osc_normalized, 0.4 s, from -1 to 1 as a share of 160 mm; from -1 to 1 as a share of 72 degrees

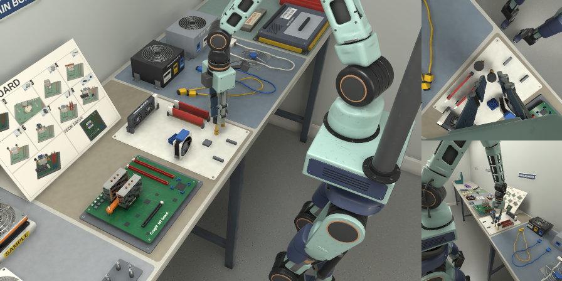R 429 12 83, 0 0 -100, -86 51 0, 34. Base. Camera -66 1013 1008, 34 -65 -68, -88 -47 2

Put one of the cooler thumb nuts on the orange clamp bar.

[0.001, 0.002, -0.031, 0.000, 0.000, 0.000, 0.51, 0.000, 0.000, 0.000]
